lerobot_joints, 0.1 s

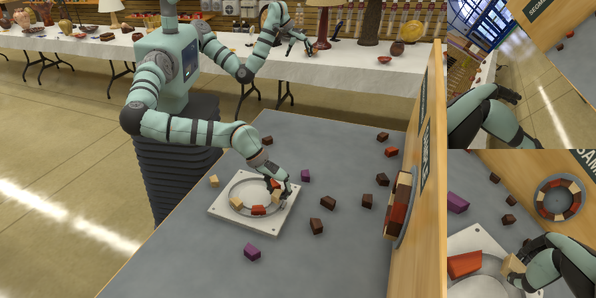R joints 27 86 -33 94 77 -55 55, 499 -507 63, 0 0 -100, 96 -26 0, 20, tips 13 24 104, 18 56 105, 3 57 105. L joints 65 -15 32 112 43 -163 48, 519 210 238, 0 0 -100, -100 0 0, 81, tips 13 10 103, 18 -89 104, 3 -90 105. Torso joints 284. Base. Camera 551 -1176 676, -24 79 -56, 97 24 -8
{"right_j1.pos": 26.9, "right_j2.pos": 85.9, "right_j3.pos": -32.9, "right_j4.pos": 93.9, "right_j5.pos": 77.4, "right_j6.pos": -54.7, "right_j7.pos": 55.1, "right_grip.pos": 24, "right_thumb_x.pos": 12.8, "right_thumb_y.pos": 24.1, "right_thumb_z.pos": 103.9, "right_index_x.pos": 18.3, "right_index_y.pos": 55.9, "right_index_z.pos": 105.0, "right_middle_x.pos": 3.2, "right_middle_y.pos": 56.6, "right_middle_z.pos": 104.7, "left_j1.pos": 64.6, "left_j2.pos": -14.8, "left_j3.pos": 32.4, "left_j4.pos": 112.0, "left_j5.pos": 43.4, "left_j6.pos": -162.9, "left_j7.pos": 48.0, "left_grip.pos": 100, "left_thumb_x.pos": 12.8, "left_thumb_y.pos": 10.3, "left_thumb_z.pos": 103.3, "left_index_x.pos": 17.8, "left_index_y.pos": -89.0, "left_index_z.pos": 104.3, "left_middle_x.pos": 3.5, "left_middle_y.pos": -89.5, "left_middle_z.pos": 105.2, "t1.pos": 283.6, "forward.pos": 0.0, "left.pos": 0.0, "turn_left.pos": 0.0}

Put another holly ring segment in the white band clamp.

{"right_j1.pos": 26.4, "right_j2.pos": 84.3, "right_j3.pos": -33.4, "right_j4.pos": 93.2, "right_j5.pos": 75.0, "right_j6.pos": -54.0, "right_j7.pos": 55.8, "right_grip.pos": 6, "right_thumb_x.pos": 14.7, "right_thumb_y.pos": 42.4, "right_thumb_z.pos": 97.6, "right_index_x.pos": 17.5, "right_index_y.pos": 42.6, "right_index_z.pos": 100.9, "right_middle_x.pos": 3.4, "right_middle_y.pos": 49.2, "right_middle_z.pos": 101.9, "left_j1.pos": 64.6, "left_j2.pos": -14.8, "left_j3.pos": 32.4, "left_j4.pos": 112.0, "left_j5.pos": 43.4, "left_j6.pos": -162.9, "left_j7.pos": 48.0, "left_grip.pos": 100, "left_thumb_x.pos": 12.8, "left_thumb_y.pos": 10.3, "left_thumb_z.pos": 103.3, "left_index_x.pos": 17.8, "left_index_y.pos": -89.0, "left_index_z.pos": 104.3, "left_middle_x.pos": 3.5, "left_middle_y.pos": -89.5, "left_middle_z.pos": 105.2, "t1.pos": 283.6, "forward.pos": 0.1, "left.pos": -0.2, "turn_left.pos": 0.0}
